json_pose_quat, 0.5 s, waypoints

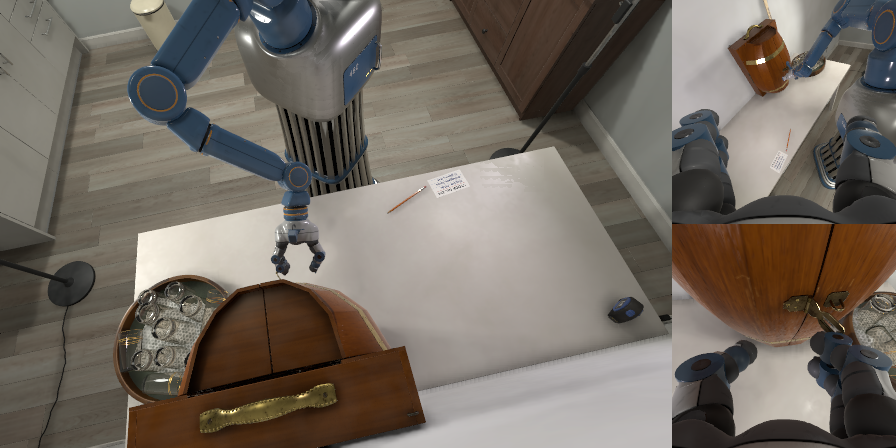R 351 -576 230, 45 -68 -57, -83 -55 0, 49, tips 0 -37 116, 15 34 117, -15 36 117. L 382 96 716, -3 -87 -50, -98 12 -16, 115, tips 0 72 116, 15 -71 117, -15 -71 117. Camera 599 -696 994, -27 31 -91, 83 55 -6
{"right": {"position": [0.351, -0.576, 0.230], "rotation": [0.219, 0.781, -0.420, 0.407], "gripper": 0.049, "thumb": [0.000, -0.037, 0.116], "index": [0.015, 0.034, 0.117], "middle": [-0.015, 0.036, 0.117]}, "left": {"position": [0.382, 0.096, 0.716], "rotation": [0.327, 0.544, -0.673, 0.381], "gripper": 0.115, "thumb": [0.000, 0.072, 0.116], "index": [0.015, -0.071, 0.117], "middle": [-0.015, -0.071, 0.117]}}

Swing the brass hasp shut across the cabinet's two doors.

{"right": {"position": [0.329, -0.597, 0.230], "rotation": [0.174, 0.821, -0.338, 0.426], "gripper": 0.052, "index": [0.016, 0.038, 0.118]}}
